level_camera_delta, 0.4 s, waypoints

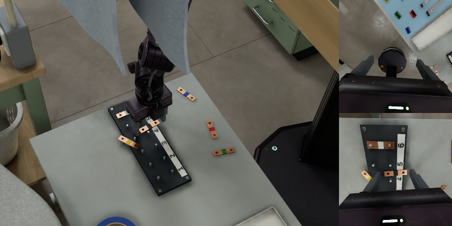R -15 1250 836, 0 100 0, 83 0 56, 73. L 453 970 499, 0 100 0, -96 0 28, 110. Camera 1278, 3 82 57, 100 -3 0

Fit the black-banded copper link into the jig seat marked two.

R500504500501500500500 L500500500500500500500
